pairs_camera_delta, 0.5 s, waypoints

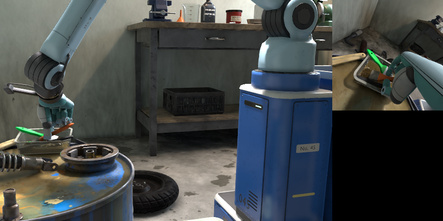R -347 80 1060, -6 95 31, -12 -31 94, 4, tips 21 40 128, 23 68 130, 8 54 75, -12 51 66, -26 50 60. Camera 323, 1 -98 -18

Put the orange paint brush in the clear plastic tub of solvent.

position x=+0 y=+0 z=+0 rotation rx=+0.4 ry=+0.0 rz=+0.0 grip=+2 thumb thumb_x=+0 thumb_y=-1 thumb_z=+0 index index_x=+0 index_y=+1 index_z=+0 middle middle_x=+0 middle_y=+0 middle_z=+0 ring ring_x=+0 ring_y=+1 ring_z=+0 little little_x=+1 little_y=-1 little_z=+1
